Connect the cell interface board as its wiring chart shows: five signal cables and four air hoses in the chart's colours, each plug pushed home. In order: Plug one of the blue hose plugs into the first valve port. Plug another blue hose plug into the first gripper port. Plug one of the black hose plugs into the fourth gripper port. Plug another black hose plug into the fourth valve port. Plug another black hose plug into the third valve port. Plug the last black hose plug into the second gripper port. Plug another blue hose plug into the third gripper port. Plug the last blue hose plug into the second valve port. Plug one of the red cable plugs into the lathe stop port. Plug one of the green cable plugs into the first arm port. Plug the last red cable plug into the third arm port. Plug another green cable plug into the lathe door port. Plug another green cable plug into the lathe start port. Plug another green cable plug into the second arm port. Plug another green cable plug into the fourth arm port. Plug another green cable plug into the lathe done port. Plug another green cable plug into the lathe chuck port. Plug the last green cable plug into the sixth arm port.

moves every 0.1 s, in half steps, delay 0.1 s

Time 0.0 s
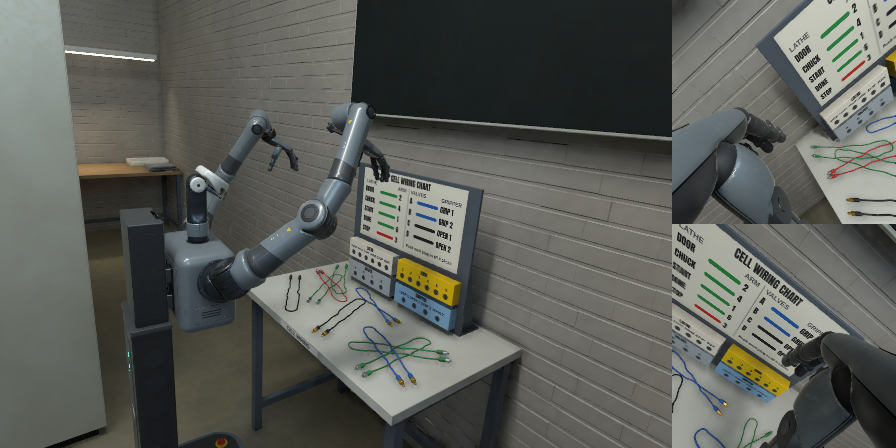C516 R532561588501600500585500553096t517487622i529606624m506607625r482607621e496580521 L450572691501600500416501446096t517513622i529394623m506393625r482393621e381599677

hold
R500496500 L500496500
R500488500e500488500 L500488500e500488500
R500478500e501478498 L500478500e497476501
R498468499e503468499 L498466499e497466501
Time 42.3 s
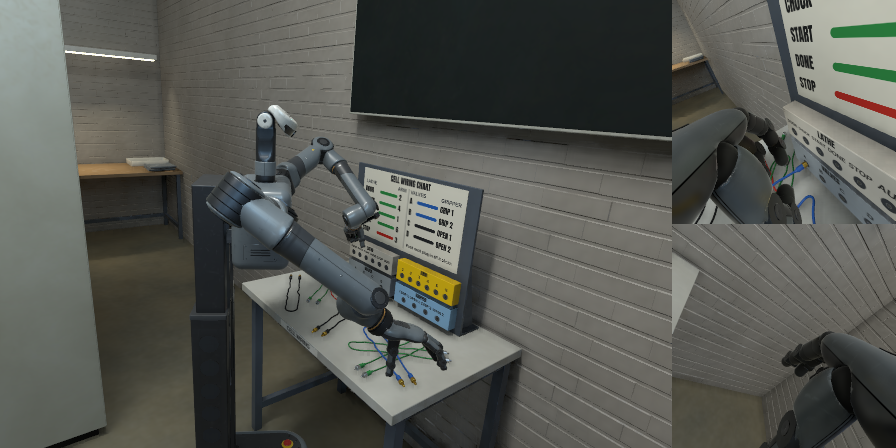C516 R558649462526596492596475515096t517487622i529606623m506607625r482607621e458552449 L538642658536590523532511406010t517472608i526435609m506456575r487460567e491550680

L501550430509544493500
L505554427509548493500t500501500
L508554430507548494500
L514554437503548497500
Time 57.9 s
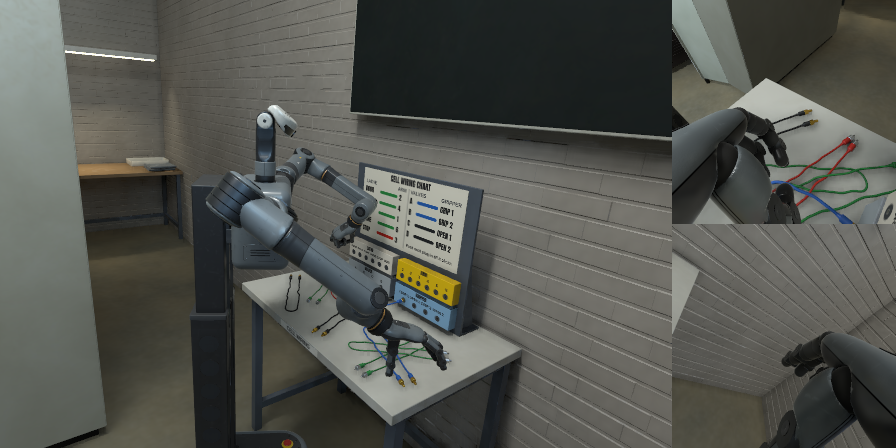C516 R558649462526596492596475515096t517487622i529606623m506607625r482607621e458552449 L521649680520586546596474507008t517471607i525437608m506456575r487459567e471564692

hold
hold
B500500501
B500500510
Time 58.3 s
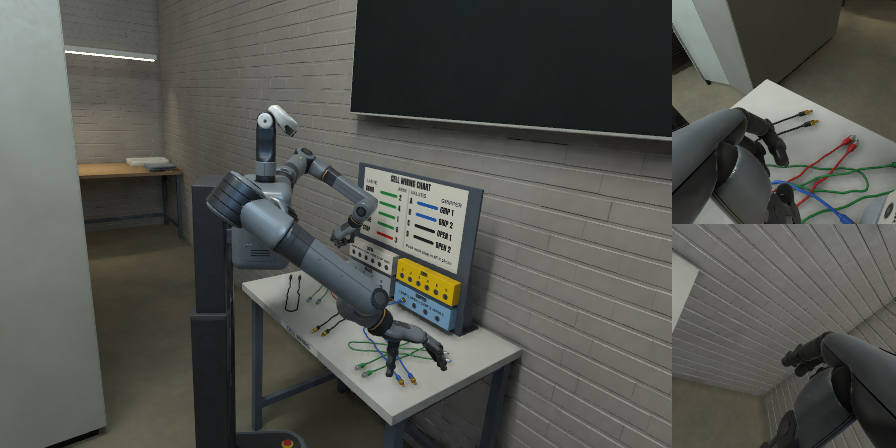C516 R558649462526596492596475515096t517487622i529606623m506607625r482607621e458552449 L521649680519587546597475507008t517471607i525437608m506456575r487459567e472564692

B500500525
R501500503 L499502502 B500500544
L496502505500498500500 B500500557
R502498507 B500500565
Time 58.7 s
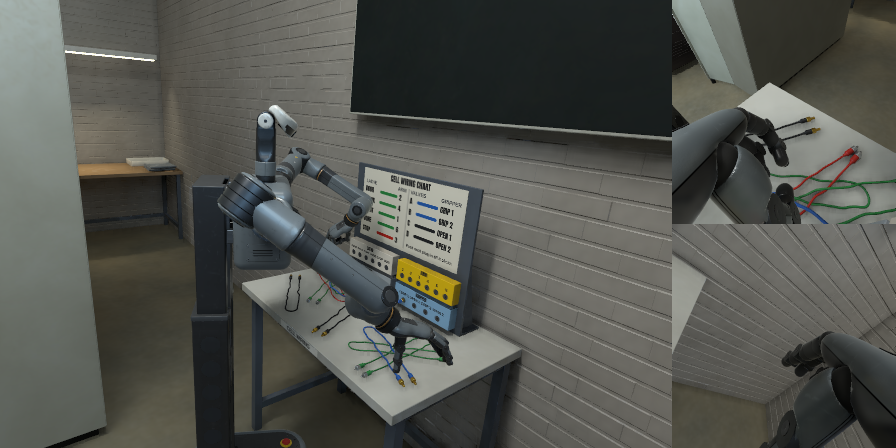C516 R565650470527596494595475521096t517487622i529606623m506607625r482607621e466552450 L514649685516587548596475514008t517471607i525437608m506456575r487459567e463564694

B500500566
B500500563
B500500554
B500500540
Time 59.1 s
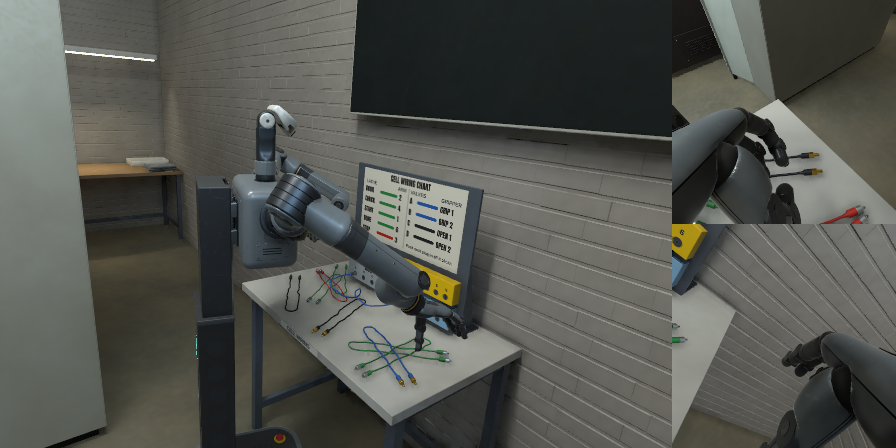C516 R582649497527596499589475539096t517487622i529606623m506607625r482607621e488553457 L489649698506587550591475533008t517471607i525437608m506456575r487459567e438564696

R499500497 B500500523
R500500496 L503500499
hold
R500500496 L503498497
